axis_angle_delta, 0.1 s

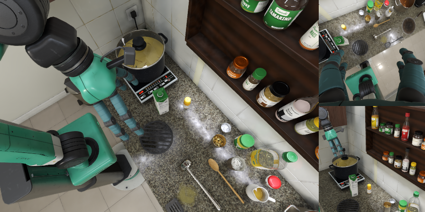R 356 -109 553, 20 -31 -93, -38 -90 22, 126, tips 18 -74 147, 18 73 147, -18 73 147, -18 -73 147. Camera 361 -277 897, 15 34 -93, 84 -54 -7

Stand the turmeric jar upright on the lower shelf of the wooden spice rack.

position: 1.0 -0.2 -0.6; rotation: -0.40 -0.59 0.71 1.4; gripper: 10.8; thumb: 0.0 1.2 0.0; index: 0.0 -1.2 0.0; middle: 0.0 -1.2 0.0; ring: 0.0 1.2 0.0
